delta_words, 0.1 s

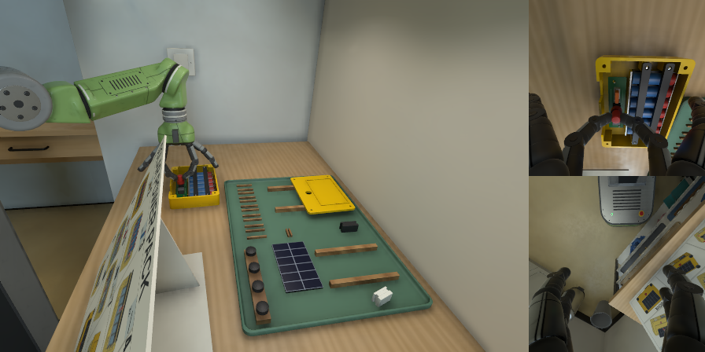R -382 231 81, 0 100 0, 63 0 78, 126, tips 18 -74 147, 18 74 147, -18 74 147, -18 -74 147. L -216 391 695, 2 99 -10, 97 0 23, 126, tips 18 99 131, 18 -104 128, -18 -13 145, -18 11 144. Base. Camera 1237, 2 49 87, 100 -5 0

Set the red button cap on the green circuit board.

R right 0 tipaway 0 L right 1 down 3t500501499i500500500m500518492r500482491 B500500500
